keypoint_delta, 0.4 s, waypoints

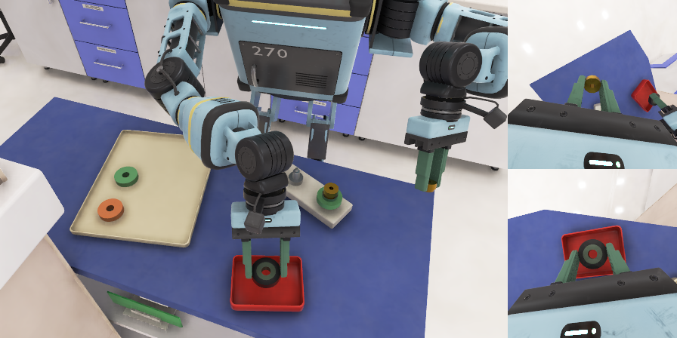R 16 636 338, 2 88 -48, -100 0 -3, 50. L 312 557 470, -3 88 -47, -84 -28 -46, 27. Base. Camera 697, -1 74 67, 100 1 0

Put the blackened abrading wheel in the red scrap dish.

R501509500495500500506500500 L500500500504501502495498497 B500500500
